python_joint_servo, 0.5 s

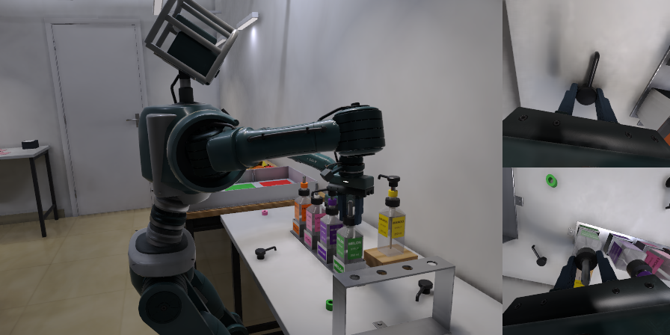R joints 103 41 -108 109 -84 78 -142, 432 -158 169, 0 -1 -100, -47 88 -1, 36. L joints 79 19 -104 56 -90 70 -53, 576 154 16, 0 1 -100, -100 2 0, 33. Torso joints 396. Base. Camera -68 -1010 524, 25 94 -21, 96 -26 -4
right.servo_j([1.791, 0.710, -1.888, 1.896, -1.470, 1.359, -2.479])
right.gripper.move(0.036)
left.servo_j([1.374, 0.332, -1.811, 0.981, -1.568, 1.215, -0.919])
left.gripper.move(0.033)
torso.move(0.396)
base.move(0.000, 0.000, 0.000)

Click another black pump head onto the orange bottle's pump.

right.servo_j([1.788, 0.709, -1.889, 1.893, -1.468, 1.360, -1.945])
right.gripper.move(0.000)
left.servo_j([1.434, 0.376, -1.800, 1.074, -1.559, 1.265, -0.972])
left.gripper.move(0.000)
